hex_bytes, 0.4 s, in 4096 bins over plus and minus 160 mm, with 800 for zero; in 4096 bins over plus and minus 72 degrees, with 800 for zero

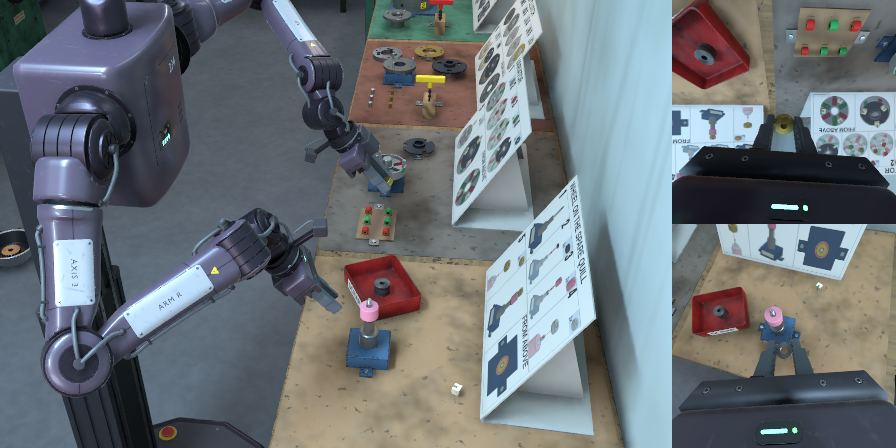R -21 917 1070, 59 80 12, 21 0 -98, 22. L 90 898 1434, 61 79 0, 15 -11 98, 27. Base. Camera 1082, -1 57 82, 100 1 0

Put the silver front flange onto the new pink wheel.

A9272F9BC8228037CCFFF7FE80D80E800800800FFF800800800
